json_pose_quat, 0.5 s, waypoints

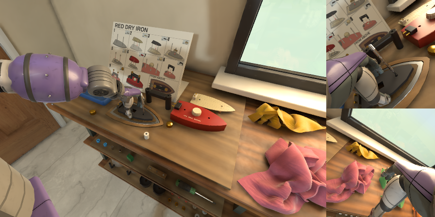R 462 -202 217, 0 0 -100, 100 0 0, 96, tips 15 -12 123, 21 106 124, 4 106 125, -13 107 122. L 432 430 38, 0 0 -100, -97 -23 0, 52, tips 15 -12 124, 24 -79 125, 7 -79 125, -10 -42 57. Base. Head 41 43. Camera 176 55 458, 55 48 -68, 65 -76 0
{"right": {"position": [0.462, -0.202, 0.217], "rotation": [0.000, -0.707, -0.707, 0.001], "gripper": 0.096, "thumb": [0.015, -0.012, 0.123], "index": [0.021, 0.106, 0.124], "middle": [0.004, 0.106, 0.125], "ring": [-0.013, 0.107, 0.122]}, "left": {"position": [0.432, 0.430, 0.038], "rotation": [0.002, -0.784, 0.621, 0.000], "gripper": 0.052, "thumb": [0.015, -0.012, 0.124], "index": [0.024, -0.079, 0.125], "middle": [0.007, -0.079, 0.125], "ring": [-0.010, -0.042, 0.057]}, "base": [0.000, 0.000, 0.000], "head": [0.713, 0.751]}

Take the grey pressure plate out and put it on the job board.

{"right": {"position": [0.462, -0.202, 0.218]}, "left": {"position": [0.432, 0.430, 0.095], "rotation": [0.004, -0.784, 0.621, -0.003], "gripper": 0.038, "thumb": [0.018, -0.042, 0.118], "index": [0.023, -0.064, 0.122], "middle": [0.006, -0.063, 0.121], "ring": [-0.010, -0.043, 0.056]}, "head": [0.712, 0.751]}
